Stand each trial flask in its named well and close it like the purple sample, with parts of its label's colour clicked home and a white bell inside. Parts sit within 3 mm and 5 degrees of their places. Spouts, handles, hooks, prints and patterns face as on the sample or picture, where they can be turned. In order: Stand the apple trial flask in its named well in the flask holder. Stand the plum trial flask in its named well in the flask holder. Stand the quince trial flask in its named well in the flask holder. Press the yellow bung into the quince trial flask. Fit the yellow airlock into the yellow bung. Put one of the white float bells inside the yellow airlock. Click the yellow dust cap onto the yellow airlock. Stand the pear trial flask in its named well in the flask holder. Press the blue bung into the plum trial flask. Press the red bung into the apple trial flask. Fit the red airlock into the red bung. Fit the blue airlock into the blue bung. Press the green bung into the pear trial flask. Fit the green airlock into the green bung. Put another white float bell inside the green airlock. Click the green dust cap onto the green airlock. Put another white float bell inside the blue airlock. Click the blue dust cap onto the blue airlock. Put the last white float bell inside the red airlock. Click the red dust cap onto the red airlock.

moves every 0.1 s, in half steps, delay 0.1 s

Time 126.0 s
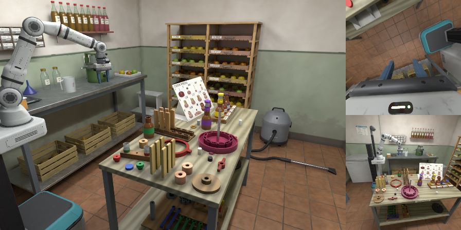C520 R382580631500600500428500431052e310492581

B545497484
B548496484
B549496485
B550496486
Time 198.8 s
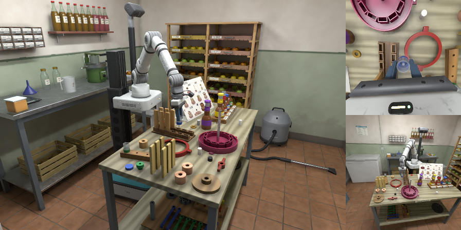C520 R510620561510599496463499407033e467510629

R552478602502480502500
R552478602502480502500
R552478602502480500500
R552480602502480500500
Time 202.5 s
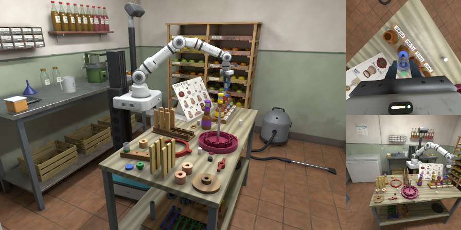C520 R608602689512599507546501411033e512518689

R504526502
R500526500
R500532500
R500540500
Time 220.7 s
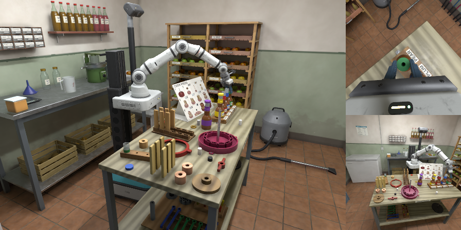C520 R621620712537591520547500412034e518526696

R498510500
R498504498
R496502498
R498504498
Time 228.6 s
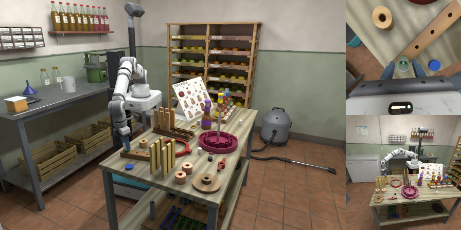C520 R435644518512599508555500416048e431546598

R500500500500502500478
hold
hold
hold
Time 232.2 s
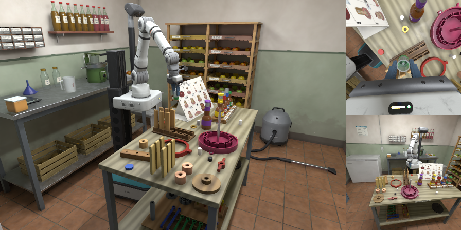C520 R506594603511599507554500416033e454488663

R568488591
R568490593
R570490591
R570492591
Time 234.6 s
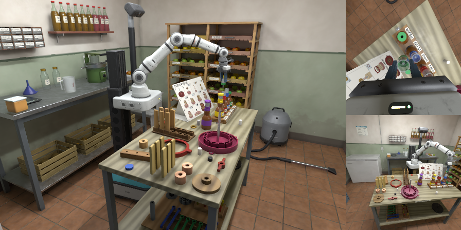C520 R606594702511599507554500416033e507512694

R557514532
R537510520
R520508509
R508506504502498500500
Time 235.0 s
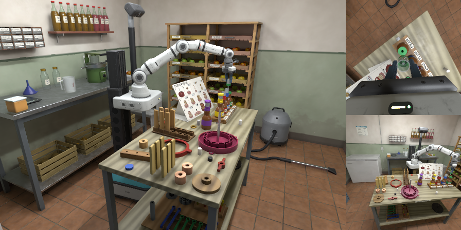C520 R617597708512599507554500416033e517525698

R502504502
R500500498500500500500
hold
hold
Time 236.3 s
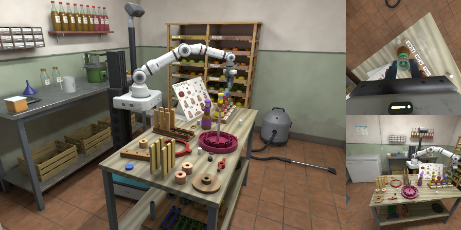C520 R620605711512599508554500416033e521532699

R498526500
R500528500
R500524500
R500518500
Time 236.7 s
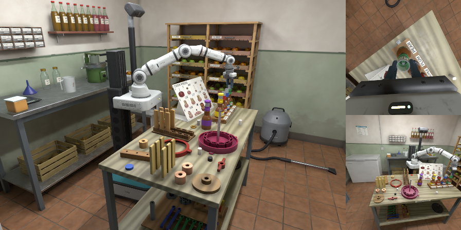C520 R620610711512599508554500416033e522534699

R500510500
hold
hold
R500512500
R500520502
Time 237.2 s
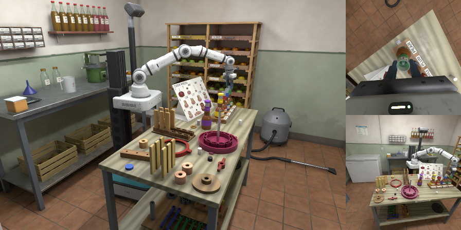C520 R620612711512599508554500416033e522534699

R502530502
R502536502
R502538502
R502536502
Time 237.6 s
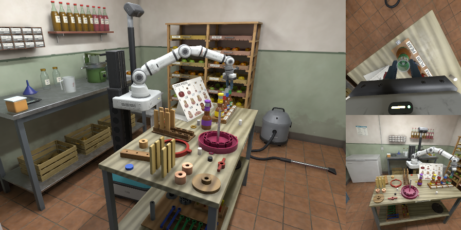C520 R620612711513599508554499416033e523535699

R502524500
R500510500
R500504500
R500500500
R500504500
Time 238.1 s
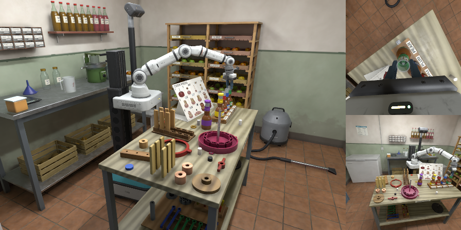C520 R620612711512599508554500416033e522534699

R500508500
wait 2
R500518500
R502526500
R502536502
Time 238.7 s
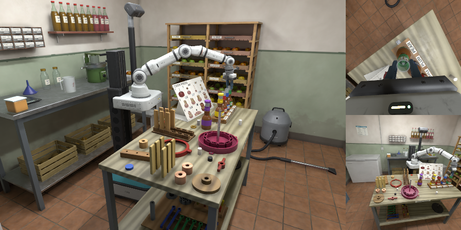C520 R620612711512599508554500416033e522534699

R502544502
hold
hold
R502526502
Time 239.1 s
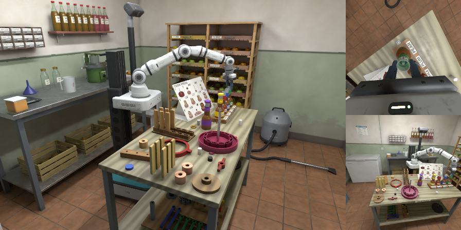C520 R620612711513599508554499416033e523535699

R502510500
R500502500
R500498500
R500502500
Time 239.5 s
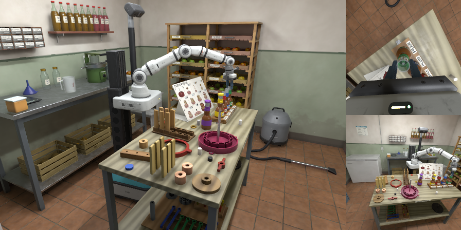C520 R620612711512599508554500416033e522534699

R500506500
hold
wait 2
R500504500
R500502500500500500512
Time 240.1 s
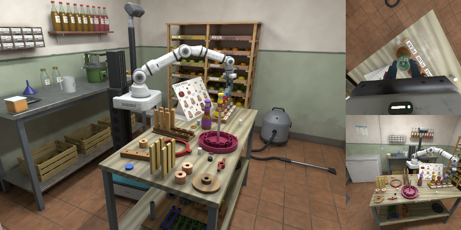C520 R620612711512599508554500416033e522534699

hold
hold
hold
hold
R498498500
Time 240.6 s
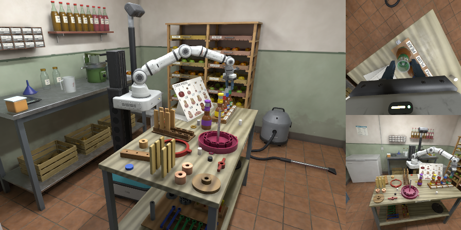C520 R620612711512599508554500416045e522534699

hold
hold
R500480500
R500460498
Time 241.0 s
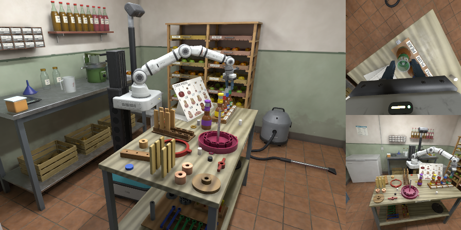C520 R620612711512599508554500416045e522534699

R501444488500502500500
R499444472500504500491
R501460438502508498500
R502478408502514496500
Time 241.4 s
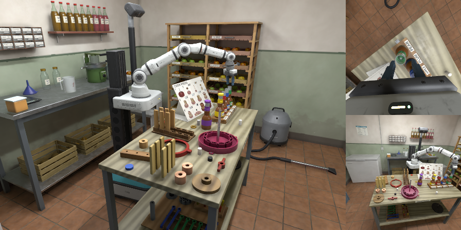C520 R620601707512599507553500415043e521531698

R503492386502518496500
R503502382502518496500
R503512382502518496500
R503518384502520496500
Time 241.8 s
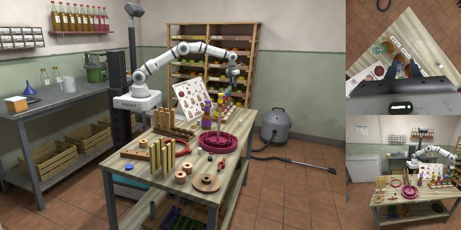C520 R620600685516598508543500409036e519528688

R503532388502520496500
R503544392500520494500
R502558396500518494500
R502562402500518494500
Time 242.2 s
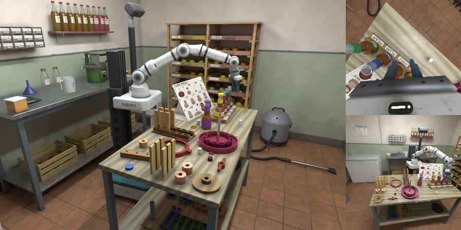C520 R621608662520598506529500404036e519531677

R502570406500520496500
R502574410500520496500
R502578412500518494500
R502580416500518494500
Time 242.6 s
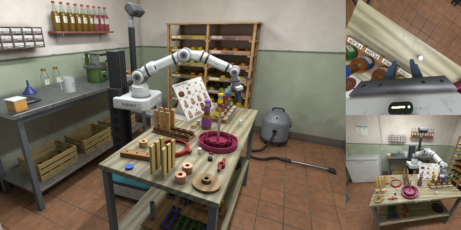C520 R621622643524597504516500401036e521538667

R501578424500516496500
R503570434500514496500
R502554454
R501536472
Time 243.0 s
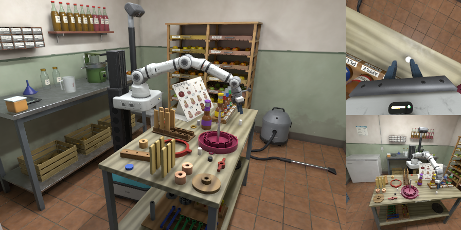C520 R622637628527596502506500400036e523549659

R501520488
R500512494500502500500
hold
hold
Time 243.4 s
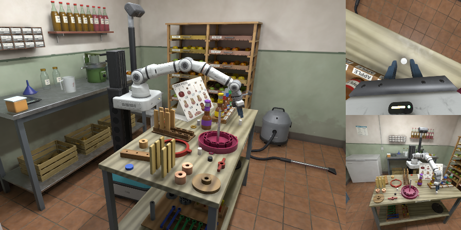C520 R622642625527596502505500400036e524554657

hold
R502512500
R502524498
R504534498
R504532498
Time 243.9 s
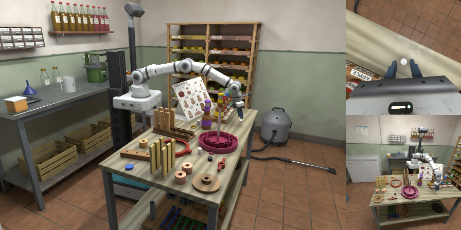C520 R622644625527596502505500400036e525556656

R502526498
R502516500
hold
hold
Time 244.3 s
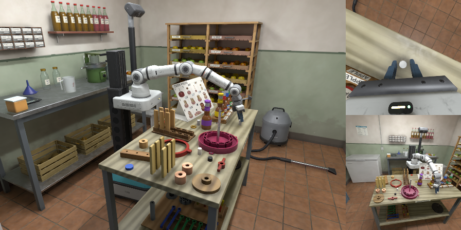C520 R623650625527596502505500400036e525561656

R500500500500500500484
hold
hold
hold
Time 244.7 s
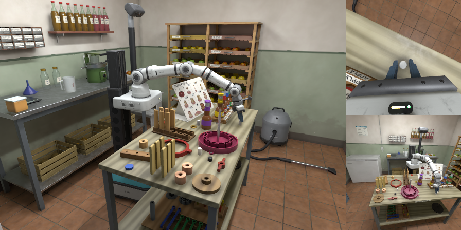C520 R623650625527596502505500400025e526561656

hold
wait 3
R498482504
R497460512500498500500
R497436534498492498500
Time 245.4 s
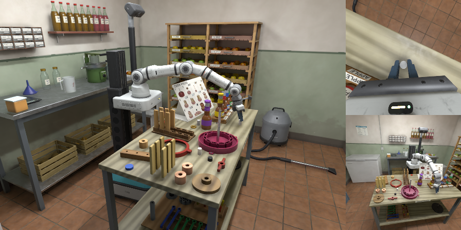C520 R623648625527596502505500400022e525560656

R496424554500488500500
R495418570500486500500
R493416576500484500500
R491416580500482500500
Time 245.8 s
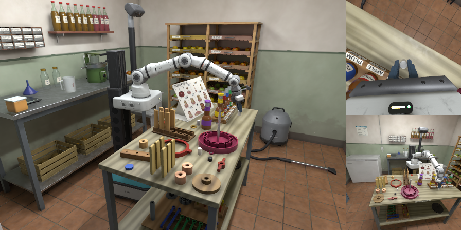C520 R622633636528596504513500401022e523547661

R493418580500482500500
R493422582500482502500
R493422582500482502500
R492422586500482500500
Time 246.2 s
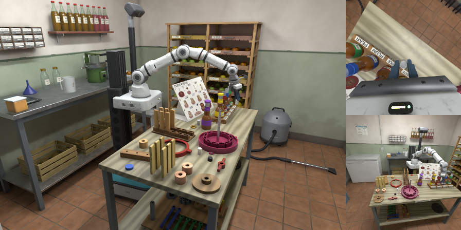C520 R620616653527596507526500403022e519533670

R492424586502484500500
R492430590502484500500
R492434592500482500500
R490438596500482500500
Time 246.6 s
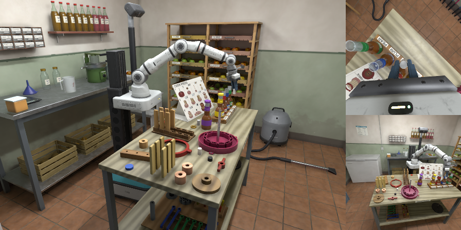C520 R619601671526596510537500407022e515524678

R490444600500482500500
R490454604500482500500
R488466606500482502500
R488480600502486502500
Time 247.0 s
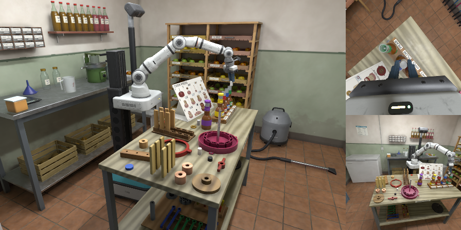C520 R617591691525596513549499413022e512518687

R490494586502490500500
R495508562500494500500
R498514538
R501512518
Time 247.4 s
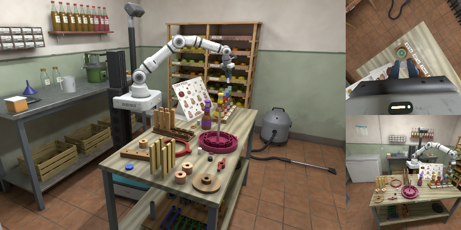C520 R616590707523596514554499416022e510516695

R502508506
hold
hold
R500500500
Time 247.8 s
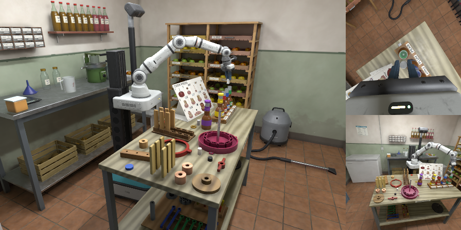C520 R616592709523596514554500416022e511517696

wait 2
R512508508
R523518515
R527528517
R520532511
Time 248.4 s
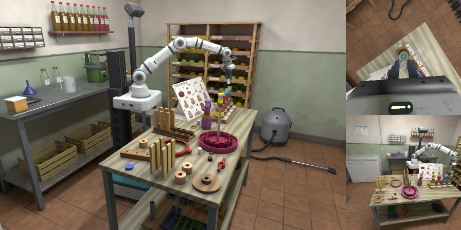C520 R618593710523596515554500416022e513520697

R508530504
R502528502
R500530500
R498532500
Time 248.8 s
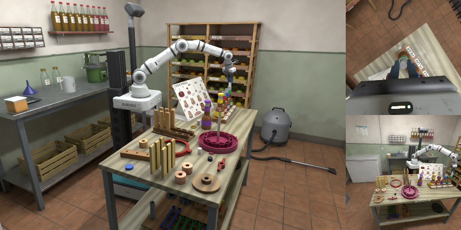C520 R621600712523596515554500416022e516524697

R498528500
R498520500
hold
R500502500
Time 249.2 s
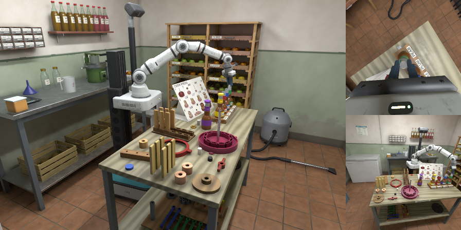C520 R621605712523596515554500416022e517525697

hold
hold
R500500500500500500508
hold
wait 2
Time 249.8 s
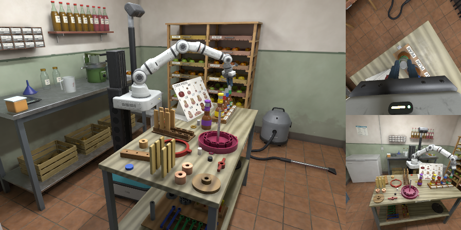C520 R621606712523596515554500416022e517526697

hold
hold
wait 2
R498482498500498500500
R490468494500496500527
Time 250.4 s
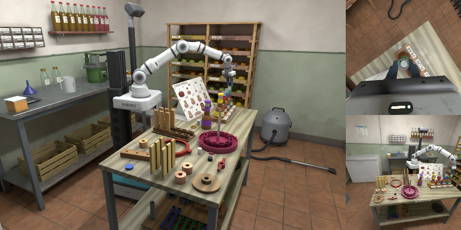C520 R621606712523596515554500416030e517526697

R469462477500492500500
R444472460500486502500
R424482443498476504500
R413492434496470504500
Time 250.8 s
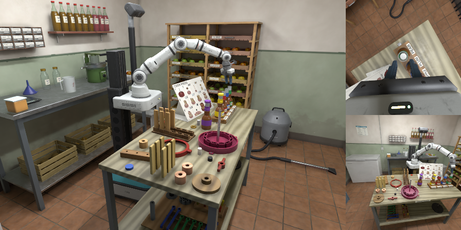C520 R615600707522596516559500419038e512519695

R407504430496466504500
R407514430496466504500
R413530432496466504500
R417544434496466504500
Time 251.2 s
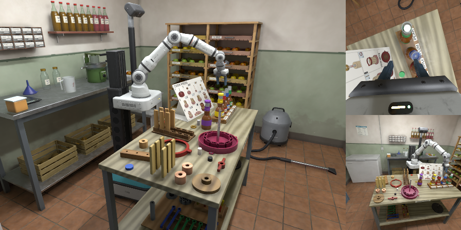C520 R597600694516597518576499434057e502507688

R425560439496466504500
R430570443494466504500
R440584451494466504500
R450594460494466504500
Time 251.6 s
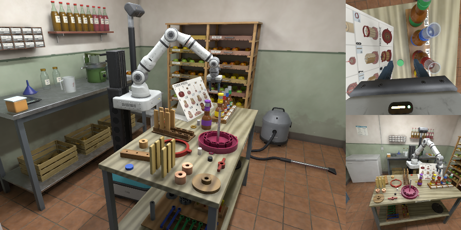C520 R581612681510598518589499454057e498504683

R461604470494466504500
R471606479494468502500
R480602489496472502500
R488590495496478500500
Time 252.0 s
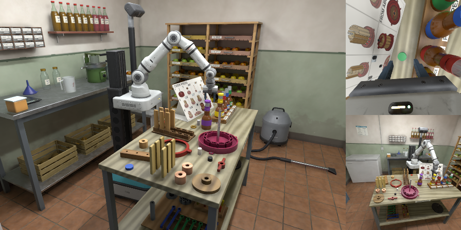C520 R572632675504599515597500477057e504510679

R496566500498486500500
R498542502
R498522500
R500512500
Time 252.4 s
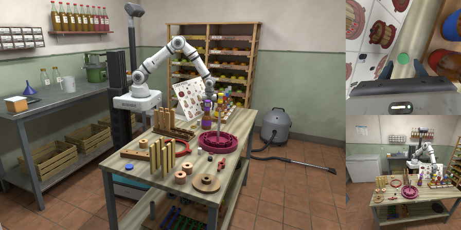C520 R571647674502599514599500488057e510518677

hold
hold
hold
R500512502
